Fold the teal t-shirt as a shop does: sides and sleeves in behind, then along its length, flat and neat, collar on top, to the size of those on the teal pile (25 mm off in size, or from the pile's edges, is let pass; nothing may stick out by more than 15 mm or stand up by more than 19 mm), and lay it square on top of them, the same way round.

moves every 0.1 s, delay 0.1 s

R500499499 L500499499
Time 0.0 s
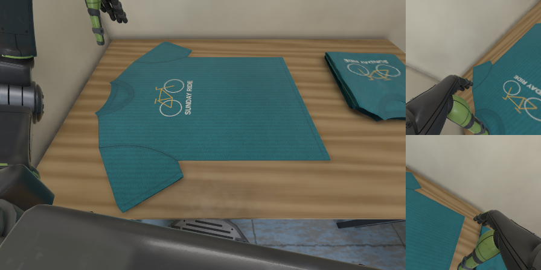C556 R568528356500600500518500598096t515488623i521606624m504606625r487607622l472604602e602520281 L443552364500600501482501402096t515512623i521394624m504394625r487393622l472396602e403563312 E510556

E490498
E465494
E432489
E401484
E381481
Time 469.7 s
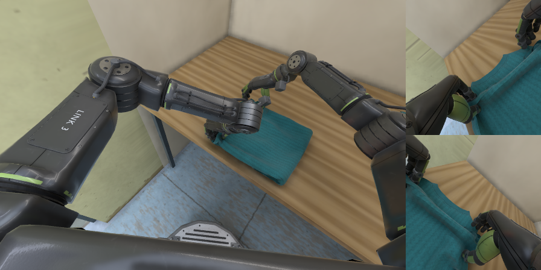C555 R554625377503600497419505559059t515510624i522585626m504585626r487585622l472586609e594573295 L516628340508600502564496423002t516468624i522450626m505452626r487452622l472451609e456558320 E506554

R499505499
R499505499
R499504499
R499504499
R499502499
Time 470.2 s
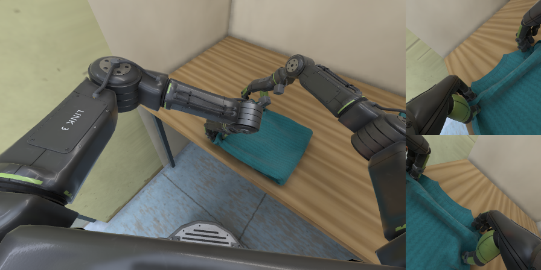C555 R554629377503600497419505559061t515509624i521585625m504585626r487585622l472587609e593574295 L516628340508600502564496423002t516468624i522450626m505452626r487452622l472451609e456558320 E506554

R499501499
hold
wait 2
R499499499
R499501499
R499502498
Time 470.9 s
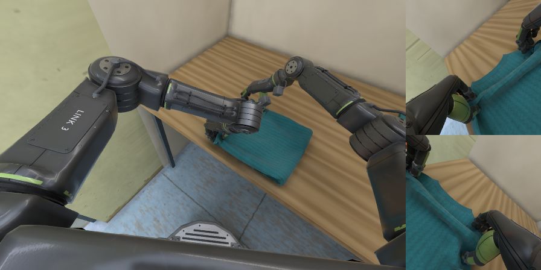C555 R554630377503600497419505559061t515509624i521585625m504585626r487585622l472587609e593575295 L516628340508600502564496423002t516468624i522450626m505452626r487452622l472451609e456558320 E506554

R499502498
R499502499
R499503499
R499503499
hold
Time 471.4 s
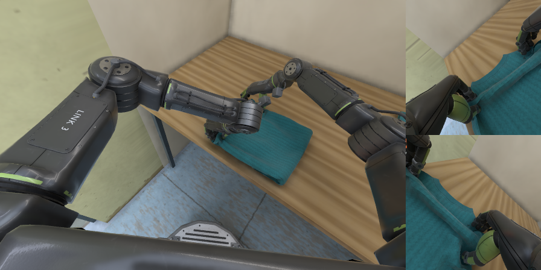C555 R554632377504600497419505559062t515508624i521585625m504585626r487585622l472587609e593576295 L516628340508600502564496423002t516468624i522450626m505452626r487452622l472451609e456558320 E506554

R500502499
R500503499
hold
R500503498
hold
R500503498501500501500t500501501
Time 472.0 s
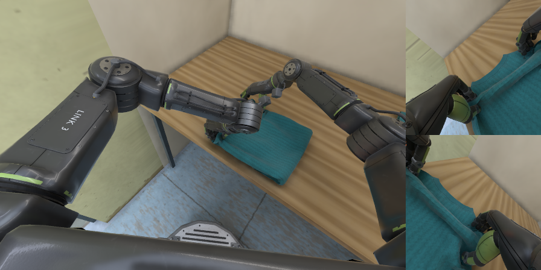C555 R554632377504600497419505559062t515508624i521585625m504585626r487585622l472587609e592576295 L516628340508600502564496423002t516468624i522450626m505452626r487452622l472451609e456558320 E506554

hold
R500504498
Rt499500500r500499500l500499500
Rt500505500i500497500m500498500r500494500l500494500
Rt501513499i500493500m500496499
Rt501518498i500491499m500495499
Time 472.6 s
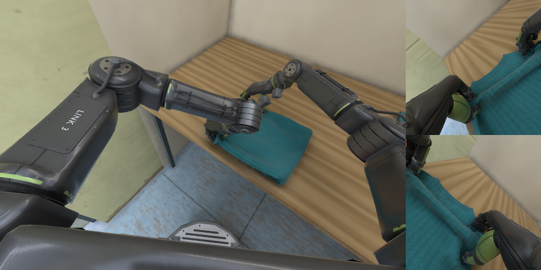C555 R554632377504600497419505559058t515509625i521582626m504583625r487581622l472582609e593576295 L516628340508600502564496423002t516468624i522450626m505452626r487452622l472451609e456558320 E506554

Rt501515498m500495499r500497500l500497500
Ri500495500m500495500r500494500l500495500
Rt500507500m500495500r500493500l500494500
Rt500504500r500494500l500495500
Rt500503500r500496500l500496500
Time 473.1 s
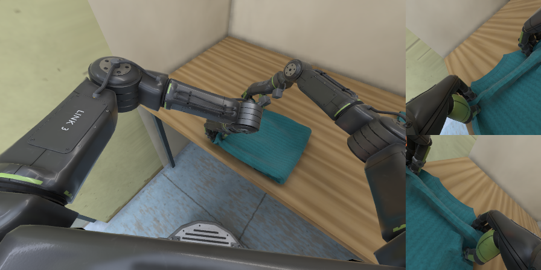C555 R554632377504600497419505559043t515517624i521574625m504576625r488574622l472576609e593576295 L516628340508600502564496423002t516468624i522450626m505452626r487452622l472451609e456558320 E506554

Rt500503500m500498500r500497500l500497500
Rt500503500
Rt500502500
Rr500499500l500499500
hold
Ri500501500
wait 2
Rt500502500
R499504499499500499500
R498504499497500497500
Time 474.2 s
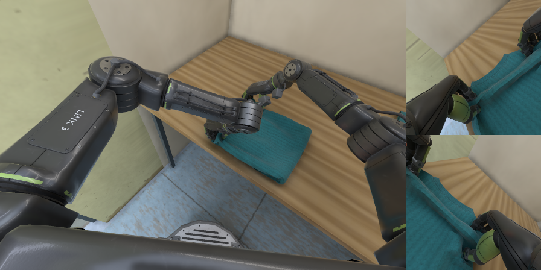C555 R554632377504600497419505559043t515516624i521575625m504574625r488570622l472572609e592576295 L516628340508600502564496423002t516468624i522450626m505452626r487452622l472451609e456558320 E506554

R498504499497500496500
R499503499499500498500
R500503498
hold
hold
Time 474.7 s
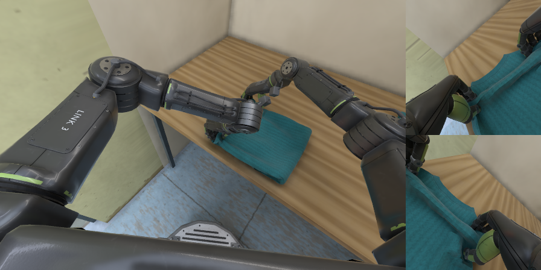C555 R554632377507600494420509559043t515516624i521575625m504574625r488570622l472572609e591575297 L516628340508600502564496423002t516468624i522450626m505452626r487452622l472451609e456558320 E506554

R500504498
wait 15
R499505498498500498500
R499505499497500496500
R499504499498500496500
R500505498499500498500
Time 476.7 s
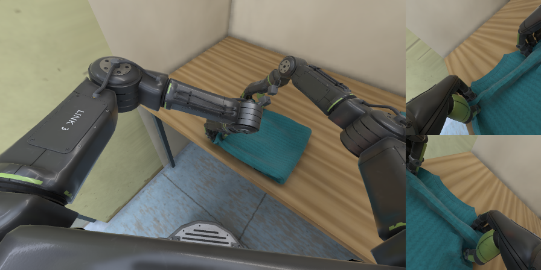C555 R554632378511599492420513558043t515516624i521574625m504574625r488570622l472571609e589574298 L516628340508600502564496423002t516468624i522450626m505452626r487452622l472451609e456558320 E506554

hold
hold
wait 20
R501504498t501511499i500496500m500498500
Rt502526495i500489498m500494499
R501504497499500499500t504540487i499481495m500489497r500499500
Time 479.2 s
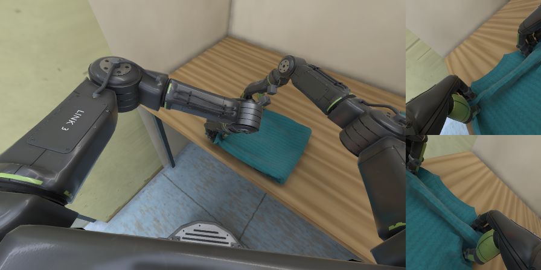C555 R554632378511599492420514558031t515525623i521570624m504572625r488570622l472571609e588574298 L516628340508600502564496423002t516468624i522450626m505452626r487452622l472451609e456558320 E506554

Rt504539483i499479493m500487496r500496500l500497500
R500503497499500499500t503528487i499483495m500488497r500494500l500494500
Rt503519491m501490498r500494500l500494500
R500503498499500498500t502516493i500486497m501492499r500494500l500494500
Rt502512496i500488497r500494500l500495500
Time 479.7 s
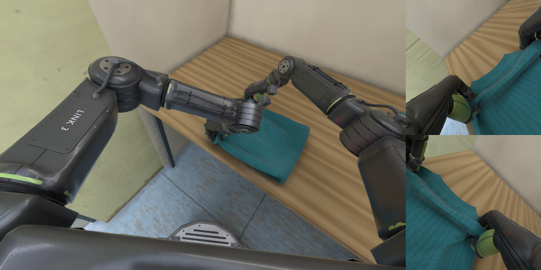C555 R554633377512599491420515558003t516543619i520561623m504563624r487564622l472565609e588574298 L516628340508600502564496423002t516468624i522450626m505452626r487452622l472451609e456558320 E506554

R501504497t501506498i500492498m500495499r500494499l500496500
Rt500501501i500495499m500496500r500494499l500496500
R502505497499500499500t500498502i500497500m500497500
Rt499496502i500498500m500498500
Rt499496502r501497500
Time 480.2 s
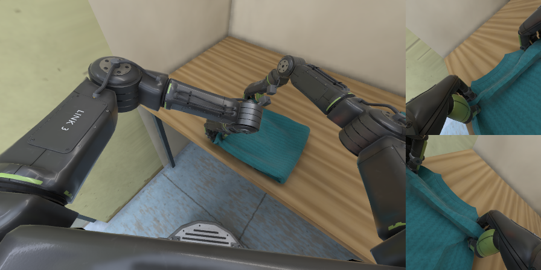C555 R555633377513599491420516558007t516539622i520560624m504561625r487559622l472559609e588573298 L516628340508600502564496423002t516468624i522450626m505452626r487452622l472451609e456558320 E506554

Rt499496502i501499500l501499500
Rt499496501i501500500
Rt499496501
Rt499495501
Ri500501501
hold
Rm500500501
Rt499496502
hold
Rr500498499
Rt499497501l500499500
Ri500501500
Rr500498500
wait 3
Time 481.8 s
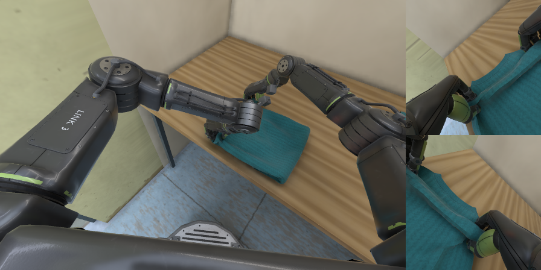C555 R554633377513599491420516558009t516535623i521560625m504560625r487556622l473557609e588573298 L516628340508600502564496423002t516468624i522450626m505452626r487452622l472451609e456558320 E506554

Rt499498501i500500501m500499500
R502505497t500509498i500494499m500496499
Rt502523490i499487495m500493497
R502504497t504537480i499479491m500488495r500498499l500499500
Rt505537479i499479490m500488494r500497499
R500504498l500499500
Ri497479490m501487494r500497500l500498500
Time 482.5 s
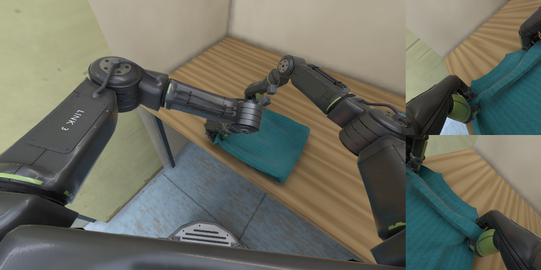C555 R555633377513599490420516558003t516540622i521557625m504558625r487555622l473556609e588573298 L516628340508600502564496423002t516468624i522450626m505452626r487452622l472451609e456558320 E506554

Rt505536479i499478490
hold
Rr501497499l500499500
Ri500477490m501487494
hold
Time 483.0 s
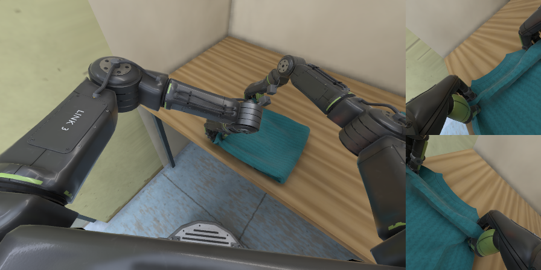C555 R555633377513599490420516558002t516540622i520557625m504558625r487554622l473554609e588573298 L516628340508600502564496423002t516468624i522450626m505452626r487452622l472451609e456558320 E506554

Rl500499500
Rt504537479m500486494
Rr500497499
Ri496477489
Rt504538478l500499500
hold
R500504498m499486493r500498500
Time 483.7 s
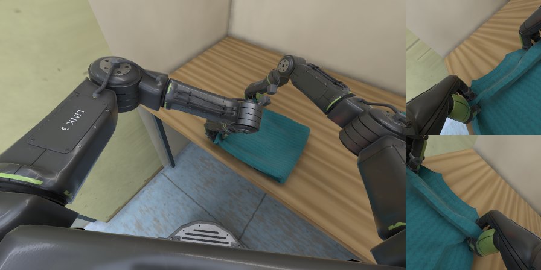C555 R555632377513599490420516558002t516540623i521557625m506558626r487552622l472552609e588573298 L516628340508600502564496423002t516468624i522450626m505452626r487452622l472451609e456558320 E506554

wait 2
Ri499476489
hold
R500503498
R500501498 L500498500
R500498498 L500497500
R500495499 L500495499
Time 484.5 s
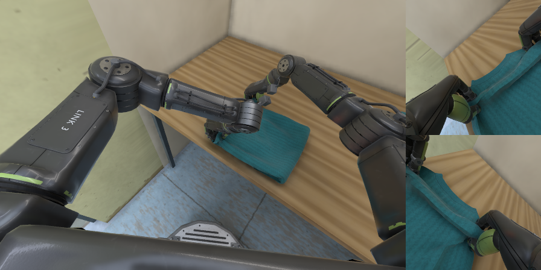C555 R555632377513599490420517558002t516540623i520557625m504557626r487552622l472552609e588573298 L516628340508600502564496423002t516468624i522450626m505452626r487452622l472451609e456557320 E506554

R500492499m501485493r501498499 L500494498e502495500
R499488498i499475488 L500493498e503492500
R499486498 L500491498e502495500
R499485498l500499500 L500490498e501497500
R500484499r500498500 L500489498
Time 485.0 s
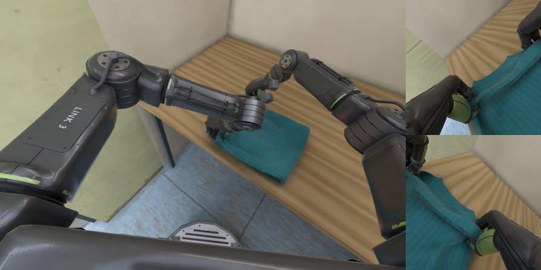C555 R555628376514599490420517558002t516540623i521557625m504557626r488551622l472552609e589571298 L517625340508600502564496423002t516468624i522450626m505452626r487452622l472451609e457555320 E506554

R500484499 L501487498
R501484498t505538477 L501486498
R501484497 L501486497
R501485497 L501487497
R501488497 L501488498
